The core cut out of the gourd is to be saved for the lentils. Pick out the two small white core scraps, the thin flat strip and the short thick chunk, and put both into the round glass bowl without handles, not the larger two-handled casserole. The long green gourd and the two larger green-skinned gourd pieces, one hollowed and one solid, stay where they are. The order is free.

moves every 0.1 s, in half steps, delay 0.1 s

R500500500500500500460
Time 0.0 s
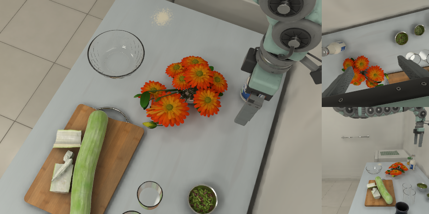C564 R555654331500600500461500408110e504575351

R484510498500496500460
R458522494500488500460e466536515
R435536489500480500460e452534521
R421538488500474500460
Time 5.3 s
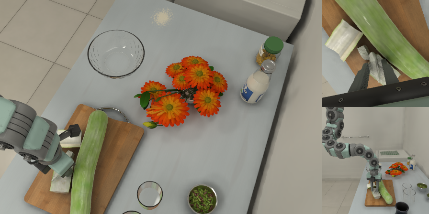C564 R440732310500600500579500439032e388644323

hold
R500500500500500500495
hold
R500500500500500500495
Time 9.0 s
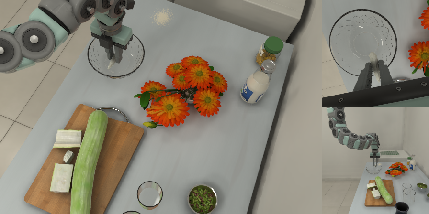C564 R474718399499600500591501459019e441639353

R520578556500496496500
R509582527
R505574509
R500558496
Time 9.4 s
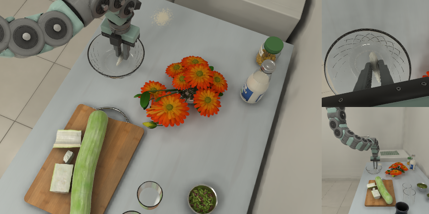C564 R478734410499600500592501461019e445647367

R500540498502500498515
R501522494
R502508498500500498500
R500500500
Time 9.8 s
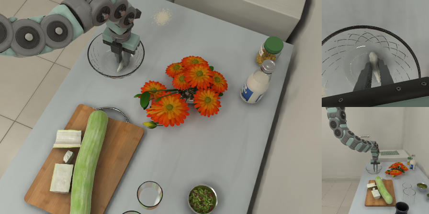C564 R478741409500600500592500461019e444651369

hold
hold
hold
hold
R500474500
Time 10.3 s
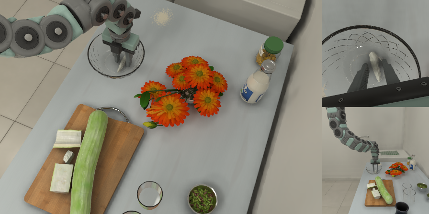C564 R478741409500600500592500461034e443652369

R500444498e510470483
R499420490e509458471
R492410477e506454462
R483416454
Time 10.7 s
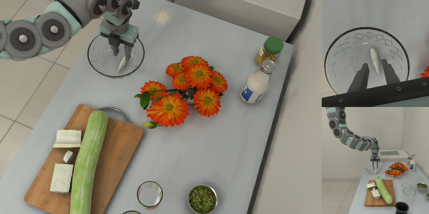C564 R478728408501600501592499461034e444646365

R475432429
R467456412
R462476404
R458490399e437490425
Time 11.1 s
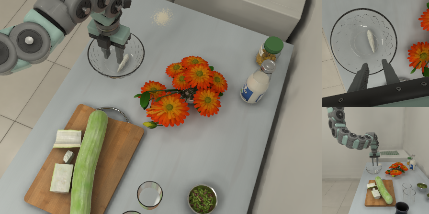C564 R472715393501600501592499461034e439638351

R458498397e428496432
R458502399e419504444
R458502397e417498447
R458502397e416500457
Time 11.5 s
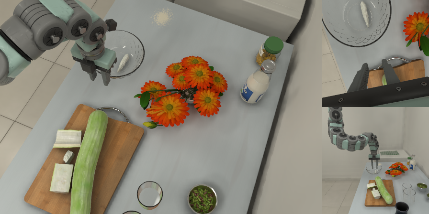C564 R463714372501600501592500461034e424636337

R460500397e417504467
R458500401e420506476
R458502397e423506482
R458502397498500502500e431500483
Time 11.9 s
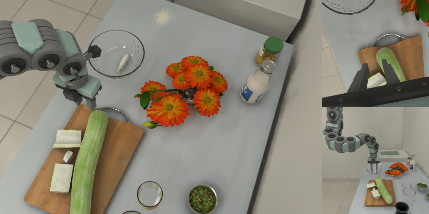C564 R454714351501600501592500461034e406636329

R458504399e439500486
R460506403e447498485
R463508412e457506492
R471512429e469506493
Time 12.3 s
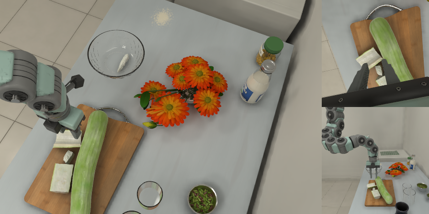C564 R445715330500600501592500461034e392637325

R479516448e479500492
R489510471
hold
R500500500
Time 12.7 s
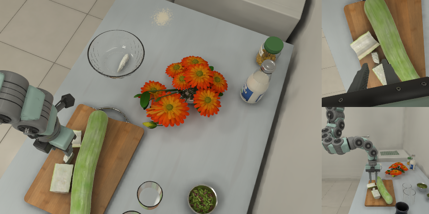C564 R441717320500600500592500461034e387637324

hold
R502504500
R502522502e503518508
R502544502e505530513
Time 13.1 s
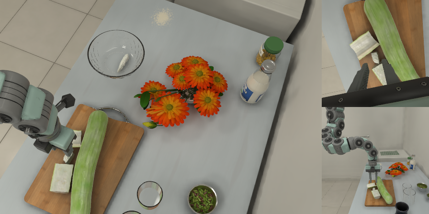C564 R442718320500600500592500461034e387637324

R498558502
R500560500
R500552498
R500542498
